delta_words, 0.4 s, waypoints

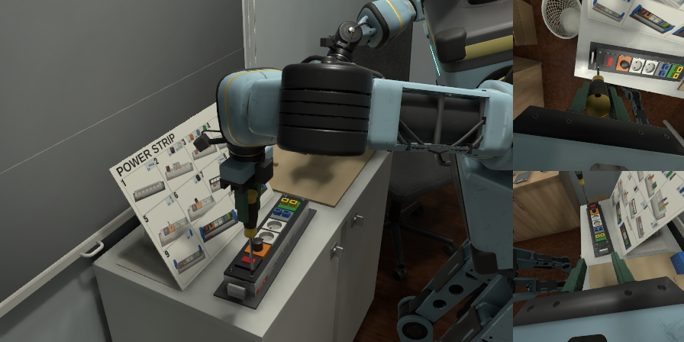R 160 503 1186, -37 62 -70, -89 0 46, 46. L -28 533 759, 0 100 1, 50 0 87, 33. Base. Camera 753, -1 51 86, 100 2 0

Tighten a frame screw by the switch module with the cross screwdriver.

R right 0 L up 1 near 2 ccw 50 close 33 B500500500
